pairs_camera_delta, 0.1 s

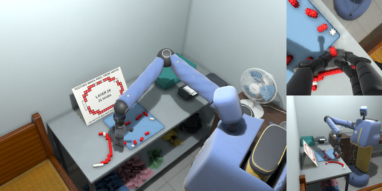R -150 318 1810, -2 72 69, -13 69 -72, 8, tips 0 -17 177, 15 18 178, -15 9 177. Base. Camera 2320, 3 -72 -69

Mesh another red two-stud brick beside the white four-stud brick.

position x=-51 y=+24 z=-28 rotation rx=-0.1 ry=+1.0 rz=+1.7 grip=-8 thumb thumb_x=+0 thumb_y=+3 thumb_z=-1 index index_x=+0 index_y=-4 index_z=-1 middle middle_x=+0 middle_y=+1 middle_z=+0 | base forward=+0 left=+0 turn_left=+0.0
